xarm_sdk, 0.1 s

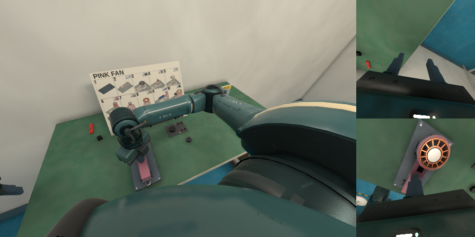R 357 -58 61, 0 0 -100, 49 -87 0, 0. L 436 302 112, 33 6 -94, -12 99 2, 60. Base. Camera 96 -47 502, 58 -41 -71, -58 -82 0
right.set_servo_cartesian([357.5, -58.1, 61.0, -179.9, 0.0, 29.1])
right.set_gripper_position(0)
left.set_servo_cartesian([436.4, 302.3, 112.2, 178.8, 19.4, -173.5])
left.set_gripper_position(463)
base.move(0.0, 0.0, 0.0)

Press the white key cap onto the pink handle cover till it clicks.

right.set_servo_cartesian([362.7, -70.3, 76.4, -180.1, -2.0, 29.1])
right.set_gripper_position(309)
left.set_servo_cartesian([436.4, 302.3, 112.3, 178.8, 19.4, -173.5])
base.move(-0.1, 0.2, 0.0)
